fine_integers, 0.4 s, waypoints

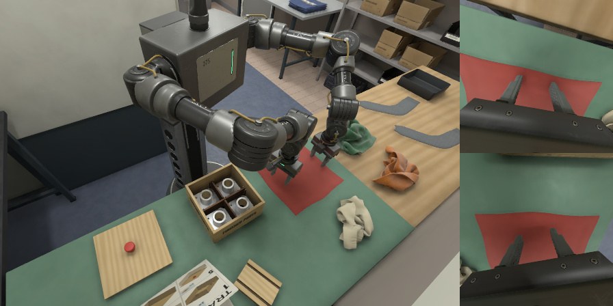R 483 -36 899, 0 0 -100, -100 8 0, 55. L 561 184 861, 0 0 -100, 95 -33 0, 55. Base. Camera 613 -567 1639, -37 52 -77, 78 62 4
48345,-3615,89877,21321,-23060,-92,5506,56108,18400,86134,-25552,-18224,-13,5537,0,0,0

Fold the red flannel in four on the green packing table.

47867,-4825,86604,18320,-25442,-49,5506,56088,18420,86159,-25585,-18204,-52,5538,7,0,-1
